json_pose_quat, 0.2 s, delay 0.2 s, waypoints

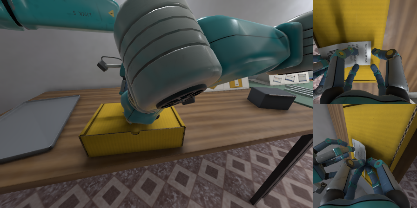R 421 -17 885, 74 12 -66, -53 71 -46, 0, tips 0 -6 122, 6 0 122, 0 6 122, -7 0 121. L 503 -13 886, 0 2 -100, 74 67 2, 46, tips 0 30 123, 30 0 123, 0 -29 123, -30 0 123. Base. Head -11 27. Camera 167 -17 1035, 88 -16 -45, -18 -98 0
{"right": {"position": [0.421, -0.017, 0.885], "rotation": [0.398, -0.364, 0.836, -0.104], "gripper": 0.000, "thumb": [0.000, -0.006, 0.122], "index": [0.006, 0.000, 0.122], "middle": [0.000, 0.006, 0.122], "ring": [-0.007, 0.000, 0.121]}, "left": {"position": [0.503, -0.013, 0.886], "rotation": [0.002, -0.404, -0.915, -0.009], "gripper": 0.046, "thumb": [0.000, 0.030, 0.123], "index": [0.030, 0.000, 0.123], "middle": [0.000, -0.029, 0.123], "ring": [-0.030, 0.000, 0.123]}, "base": [0.000, 0.000, 0.000], "head": [-0.185, 0.469]}

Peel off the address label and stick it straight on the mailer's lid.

{"right": {"thumb": [0.000, 0.001, 0.117], "index": [-0.010, 0.000, 0.112], "middle": [0.000, -0.010, 0.112], "ring": [0.006, 0.000, 0.113]}, "left": {"position": [0.501, -0.013, 0.884], "rotation": [0.002, -0.404, -0.915, -0.008], "middle": [0.000, -0.029, 0.124]}, "base": [0.000, 0.000, 0.001]}
